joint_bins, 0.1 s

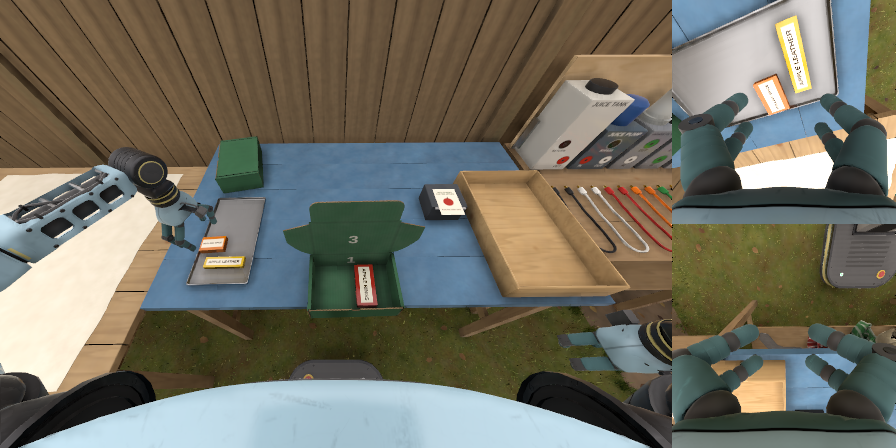R joints 64 136 -96 135 86 -59 -91, 171 -479 941, 0 0 -100, 0 100 0, 44, tips 19 -30 114, 19 30 115, -19 31 115, -19 -31 114. L joints 54 69 -61 96 77 -86 7, 464 380 935, 0 0 -100, -95 30 0, 74, tips 19 45 131, 19 -45 131, -19 -45 131, -19 45 131. Torso joints 755. Base. Head 0 54. Camera 124 0 1445, 58 0 -81, 0 -100 0

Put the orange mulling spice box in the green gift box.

128 128 128 128 128 128 128 101 128 128 128 128 128 128 128 128 128 128 128 128 129 123 129 118 128 127 135 171 128 128 128 128 128 128 128 128 128 128 128 128 128 128 128 128 128 128
